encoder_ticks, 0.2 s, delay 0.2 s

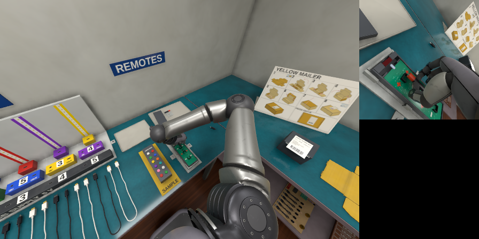R joints 108 56 55 124 -106 -103 157, 390 -244 43, -1 0 -100, -2 -100 0, 1, tips 15 29 91, 16 47 92, 6 38 53, -8 36 47. Torso joints 718. Base. Head -36 47. Camera 115 -49 590, 55 -40 -73, -59 -81 0
3281,2687,2672,3456,839,879,3835,1,15,29,91,16,47,92,6,38,53,-8,36,47,718,0,0,2048,1638,2580

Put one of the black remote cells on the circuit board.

3265,2676,2664,3443,841,890,3848,0,15,33,89,17,42,89,6,38,53,-8,35,47,718,0,0,2048,1638,2580
